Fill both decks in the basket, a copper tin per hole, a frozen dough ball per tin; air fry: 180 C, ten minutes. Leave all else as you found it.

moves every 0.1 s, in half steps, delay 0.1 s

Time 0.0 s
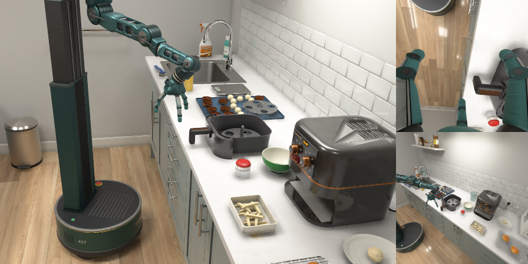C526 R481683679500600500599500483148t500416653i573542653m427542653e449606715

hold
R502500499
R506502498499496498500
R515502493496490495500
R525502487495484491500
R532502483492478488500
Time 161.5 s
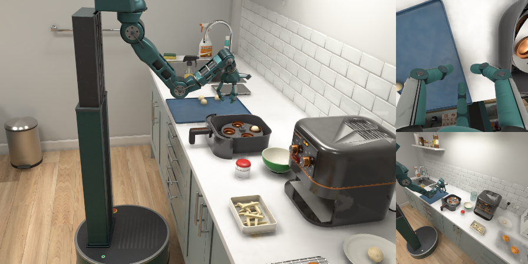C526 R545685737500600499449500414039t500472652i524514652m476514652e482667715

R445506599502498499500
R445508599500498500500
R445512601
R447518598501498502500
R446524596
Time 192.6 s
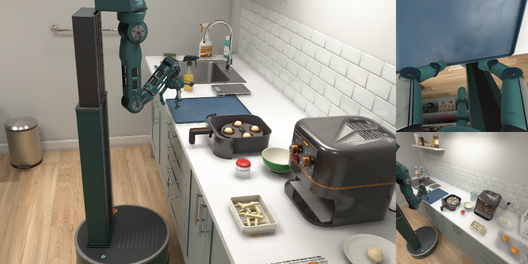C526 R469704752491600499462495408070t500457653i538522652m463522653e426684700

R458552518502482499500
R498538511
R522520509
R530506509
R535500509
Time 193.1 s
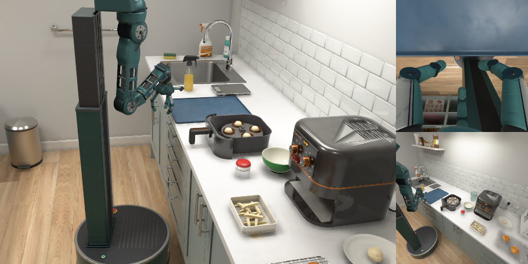C526 R464713756491600498472496404070t500457653i538522652m463522653e424683697

R546500512
R557500512
R564500514i501500501
R565500516
R563500517
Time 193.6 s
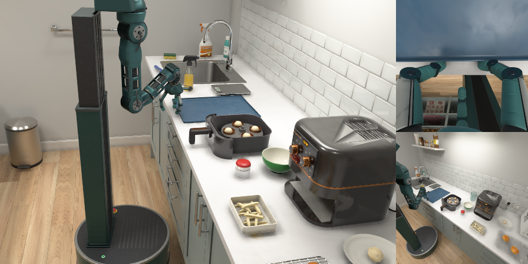C526 R478713759491600498472496404069t500457653i537521652m463522653e433684706

R560500516
R562500515
R562500515
R565502516
R562502515t500499500
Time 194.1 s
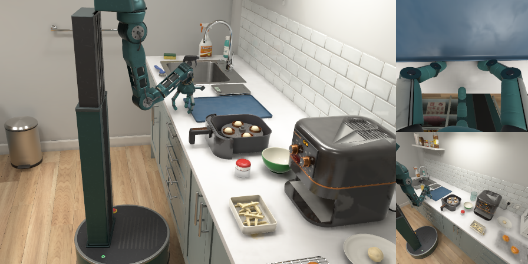C526 R492713762491600498472496404069t500457653i537521653m463522653e443683713

R557500512
R546500512i501501500
R535500509
R516498503t500498500
R493494498
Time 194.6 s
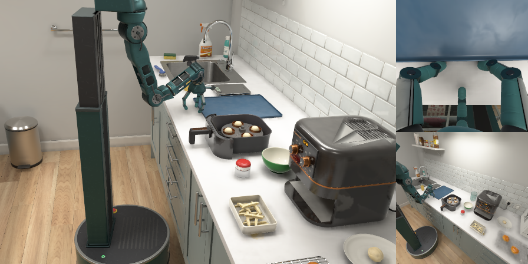C526 R506713766491600498472496404069t500457652i537521653m463522653e454680718

R480480496
R479462494t500501500
R486460496t500501500
R494478500
hold
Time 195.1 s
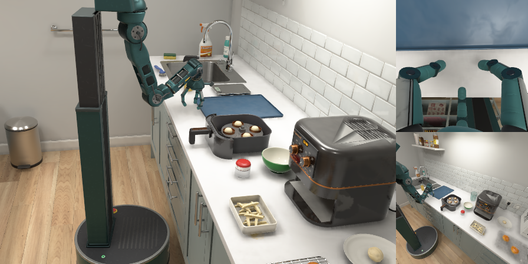C526 R502706765492600498472496404070t500456652i538522653m463522653e453680718

hold
hold
R491480510513502500500t500495500i505503500m495503500
R480456522527502499500t500489500i509505500m490506500
R467436532542504499500t500486500i512507500m487507500
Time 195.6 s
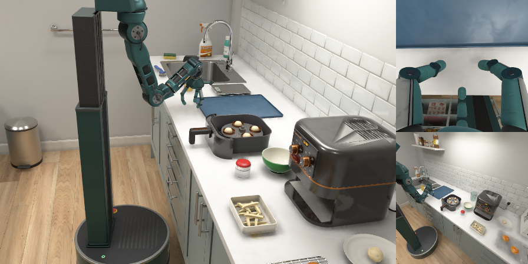C526 R502705766491600501472499404072t500456652i539522653m462522653e453680718

R458424539552504497500
R455418543556504498500
R454416545558504497500
R455414547559504499500
R456414544558502502500
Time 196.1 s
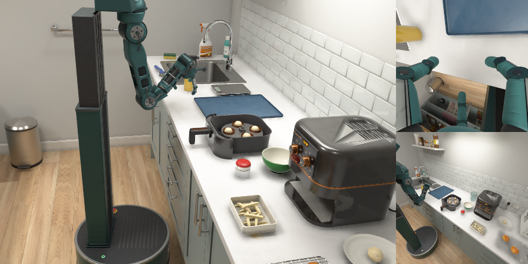C526 R490682779496587550469546417099t500442652i550529653m450529653e442683711

R460414543558498504500
R463418540556498504500
R471434533546500504500
R480452523532500502500
R489474512519500500500
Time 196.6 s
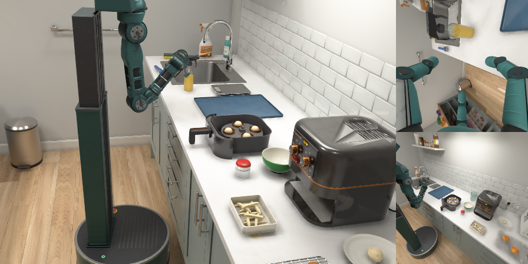C526 R481662789494558582468576444100t500442652i550529653m450529653e435684707

hold
hold
hold
hold
B500500496
B499500489
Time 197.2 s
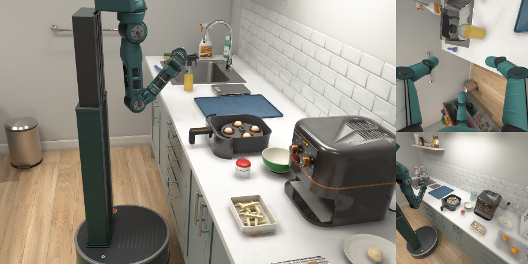C526 R480659791494551586468581450100t500442652i550529653m450529653e433684706

B499500480
B499500472
R502500499 B499500465
B498500458
B497500451
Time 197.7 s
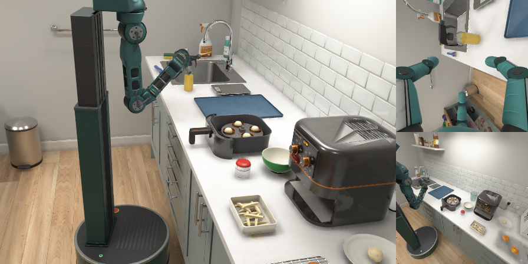C526 R486659785501551586464581453100t500442652i550529653m450529653e432684704

R499500498 B497500444
B497500438
B497500433
B496500429
B496500425
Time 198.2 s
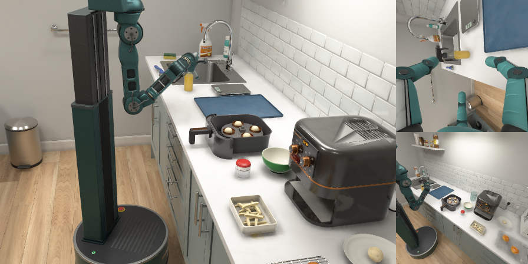C526 R502659765521551584454581463100t500442652i550529653m450529653e430684699

B496500421
R500498500 B496500417
B496500416
B496500415
B495500414
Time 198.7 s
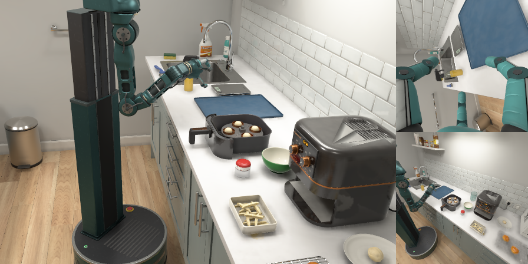C526 R514659736544551574445581478100t500442652i550529653m450529653e426684694

R500500500 B495500414
B496500416
B496500417
B496500420
B496500423
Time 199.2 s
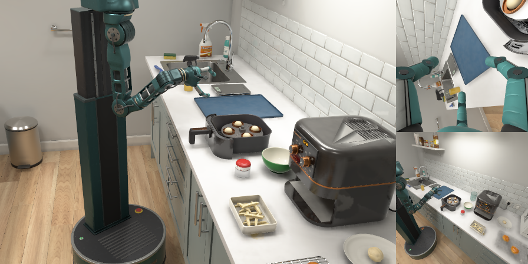C526 R516659704565551557441581496100t500442652i550529653m450529653e420684690

B496500427
B496500432
B497500437
B497500444
B497500451
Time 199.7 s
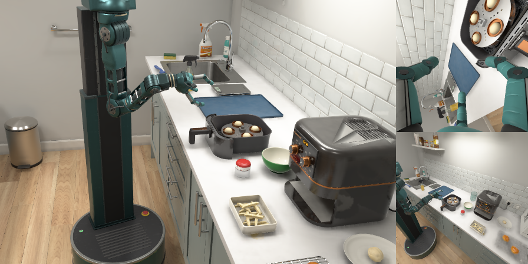C526 R511659678577551539442581511100t500442652i550529653m450529653e414684689

B497500457
R501500502 B498500464
B499500472
R501500502 B499500480
B499500488
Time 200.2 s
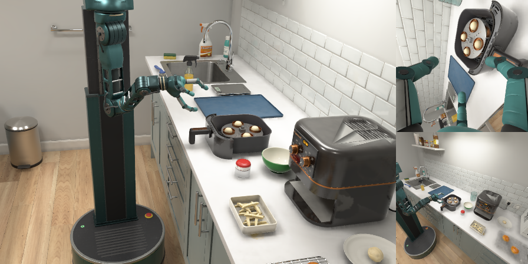C526 R506659665582551528444581519100t500442652i550529653m450529653e411684689

B500500495
R501500502 B505500499
B512500500
B521500500
B529500501
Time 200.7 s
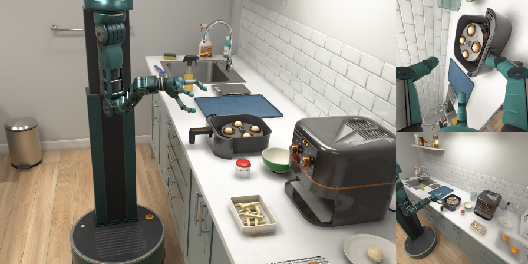C526 R506659661582551526444581520100t500442652i550529653m450529653e412684685

B537500501
B544500500
B550500499
B555500499
B561500498
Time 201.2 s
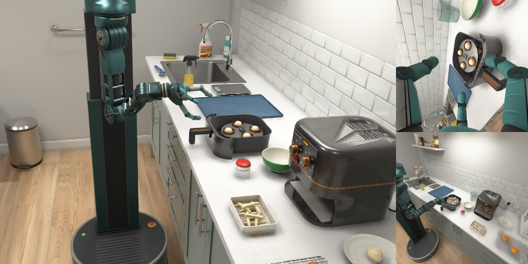C526 R511659641582551526444581520100t500442652i550529653m450529653e417684668

B565500497
B569500497
B571500497
B573500497
B572500497
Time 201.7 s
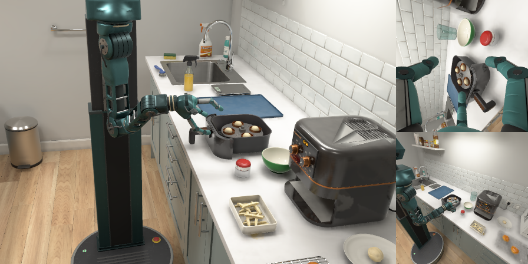C526 R520659607582551525444581520100t500442652i550529653m450529653e427684634

B572500497
B570500497
B568500497
B565500497
B561500497
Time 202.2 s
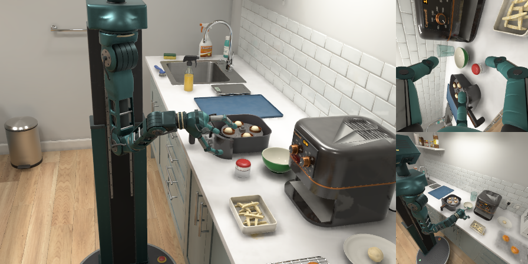C526 R531659566583551524445580521100t500442652i550529653m450529653e438684591

B555500497
B549500498
B542500498
B535500499
B528500499
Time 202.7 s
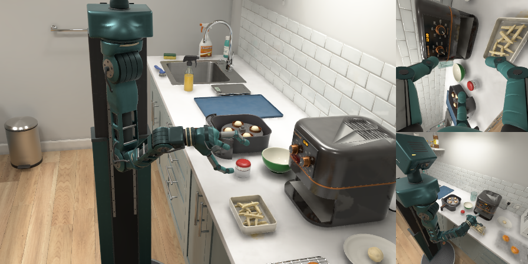C526 R537659539583551524445580522100t500442652i550529653m450529653e445684567

B520500499
B511500500
hold
hold
hold
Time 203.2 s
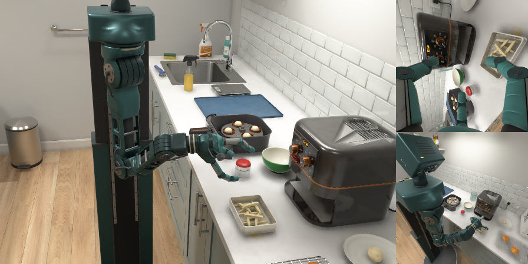C526 R539659532583551524445580522100t500442652i550529653m450529653e446684561

hold
hold
hold
R500508500e500506500
R499518503e500518500
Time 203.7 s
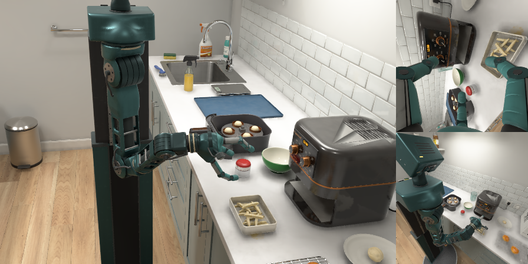C526 R539659532583551524445581522100t500442652i550529653m450529653e446685561

R499526503e500528500
R500522500e501524497
hold
hold
hold
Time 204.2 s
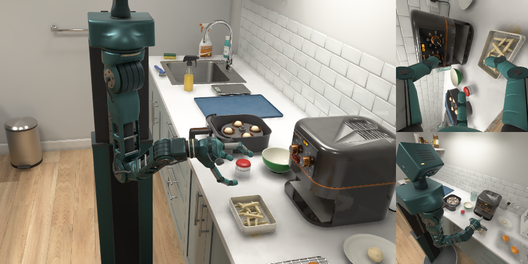C526 R539664532583551524445581522100t500442652i550529653m450529653e446689561

hold
R506506517482490498500t500502500m501500500
R511512534463480498500t500506500i496498500m504498500
R517516549446472495500t500505500
R517518558436468492500t500504500m504498500
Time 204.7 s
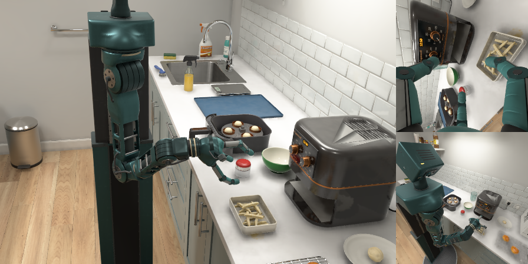C526 R541665537581554522445583502095t500445652i549528653m451528653e446689562

R518518559433466489500t500504500i496498500m504498500
R517516558432464487500i496498500m504498500
R516514554433464482500t500501500i499499500m501499500
R515514552434464480500t500507499i490494499m510494499
R516516547435466477500t500501500i498499500m502499500
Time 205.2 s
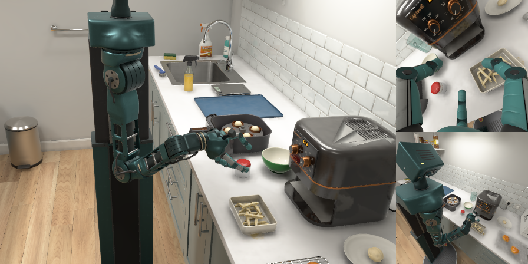C526 R545670552583555513464569437085t500450652i544526653m456526653e446689562

R515516544434466474500t500506499i493496499m507496499
R512516540434466474500t500497500i503502500m497502500
R511516539436466473500
R512518536437464470500
R511520532437464470500
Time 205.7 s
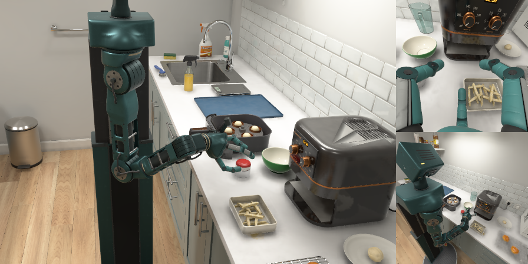C526 R549674564591541511501523403080t500451652i542524652m458524652e445689562

R510518530437464470500
R508518529437464469500
R505518528439462468500
R505516528439462470500
R506514525441462469500
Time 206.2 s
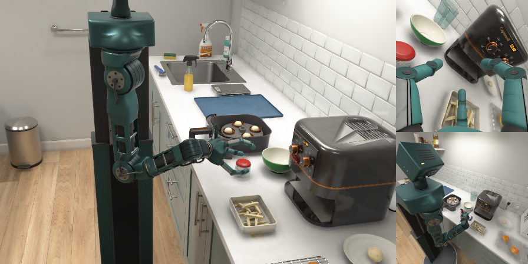C526 R551679572594524524531462413082t500451652i543525652m458525652e447689562

R506514525441460469500
R505514526440458472500
R505512526440458472500
R504512524442456471500
R506510523442456473500
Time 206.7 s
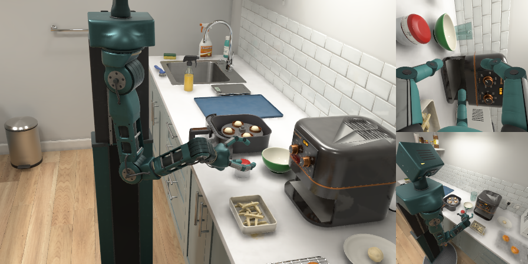C526 R552682579586518547539416461082t500450652i543525652m458525652e454688560

R506510523443456475500
R508510523443454475500
R508510523442452477500
R509510520442452479500
R510512522442450479500
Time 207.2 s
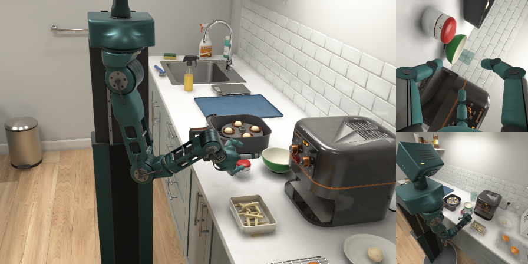C526 R554685586567531568521405524082t500450652i543525652m458525652e466686559

R510512522443450481500
R510510524442450486500
R512510523441450488500
R511510526442448492500
R509510527441448494500
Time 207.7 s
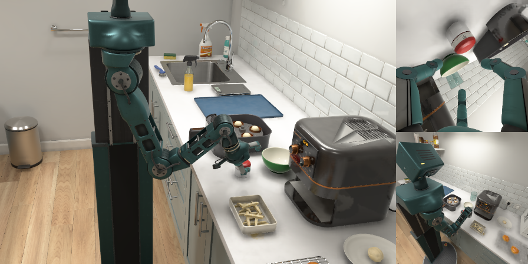C526 R556689592540561569485430570082t500450652i543525652m457525652e480682564

R507508527442448496500
R505506528441450499500
R502502531442450503500
R498496532441450505500
R494490532439450508500
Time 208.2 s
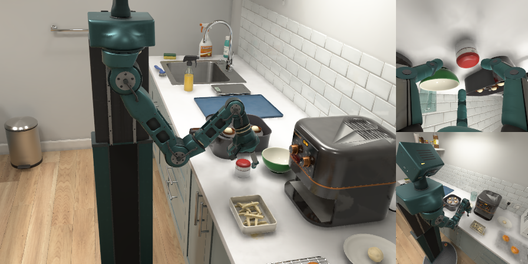C526 R557692599513591540448472581082t500450652i543525652m457525652e491674577

R491490530441452507500
R494502525454462507500
R493516517468474505500
R496514508484486501500
R498506501
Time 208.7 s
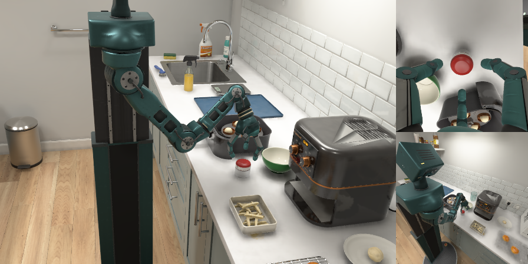C526 R555693604500600501423500564082t500450652i543525652m457525652e492670588

R499500498500500500500
hold
R501504502
R501518504
R501532504
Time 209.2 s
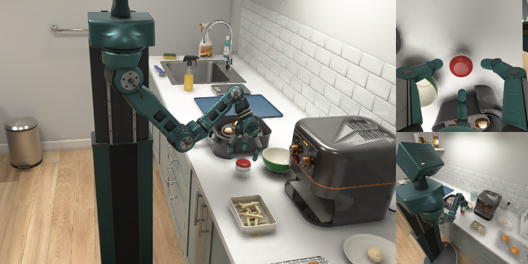C526 R555693604500600500423500563082t500450652i543525652m457525652e492670588

R501538502
R503536501
R501534502
R500534500
R500534500
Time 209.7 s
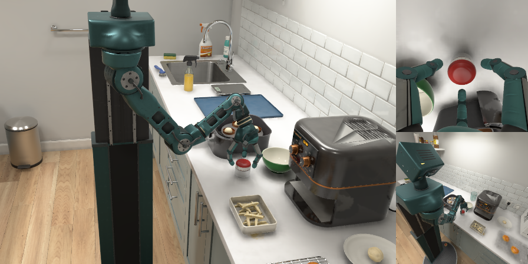C526 R555703605500600500423500563082t500450652i543525652m457525652e489673587

R500534500
R500534500
R500530500
R500518500
R500506500
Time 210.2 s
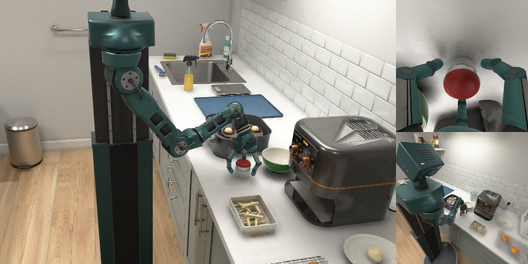C526 R555711605500600500423500563082t500450652i543525652m457525652e487674585

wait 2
Rt500503500i498499500m502499500
Rt500508500i493496500m507496500
Rt500512500i490494500m510494500
Rt500512500i490494500m510494500
Rt500504500i497498500m503498500
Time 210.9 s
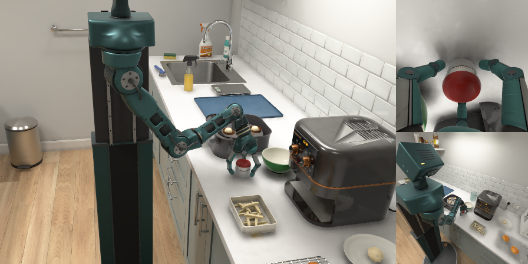C526 R555712605500600500423500563065t500460652i536521652m464521652e487675585

Rt500505499i493496498m508496498
Rt500512496i484491494m517490494
Rt500520493i474485489m527485489
Rt500520493m526485489
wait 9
R498496501
R498488501
R500478500
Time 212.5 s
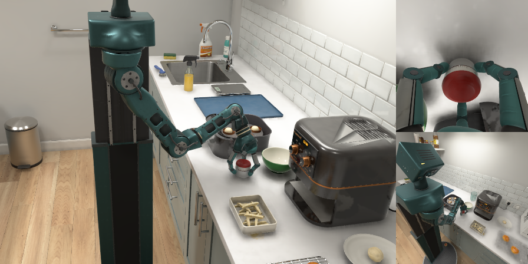C526 R555711605500600500423500563055t500464651i531518651m468518652e487675585

R500470500
R499470498
R499470498
R499470498
R501470497
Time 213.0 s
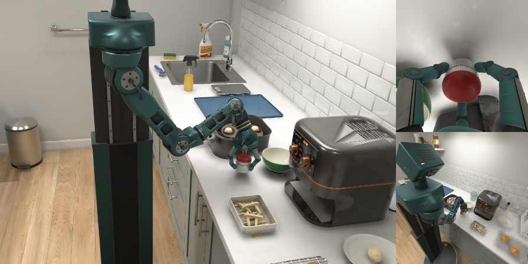C526 R555705605500600500423500563055t500464651i531518651m468518652e488673586

R503470491
R509480470
R515492444i477485490m525484489
R522498427i477485490m525484489
R526498420i477485490m524484489
